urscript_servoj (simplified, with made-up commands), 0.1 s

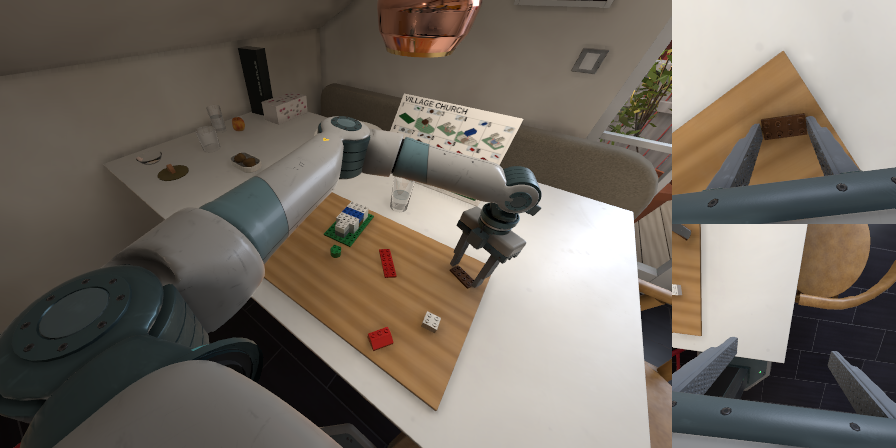R joints 136 60 -106 125 -58 98 -116, 420 -311 330, 0 0 -100, 0 -100 0, 128. L joints 88 17 -97 87 89 -82 44, 637 31 34, 0 0 -100, -43 -90 0, 63. Torso joints 596. Base. Head 38 43. Camera 120 50 577, 57 45 -69, 62 -78 0
right: servoj([2.3740, 1.0479, -1.8464, 2.1766, -1.0086, 1.7036, -2.0302])
right: rq_move(0)
left: servoj([1.5378, 0.2946, -1.7015, 1.5111, 1.5452, -1.4309, 0.7727])
left: rq_move(130)
set_torso([0.596])
set_base([0.000, 0.000, 0.0000])
set_head([0.6708, 0.7548])

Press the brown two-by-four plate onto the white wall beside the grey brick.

left: servoj([1.5288, 0.2930, -1.7048, 1.5086, 1.5370, -1.4244, 0.7735])
set_base([0.000, 0.000, -0.0001])
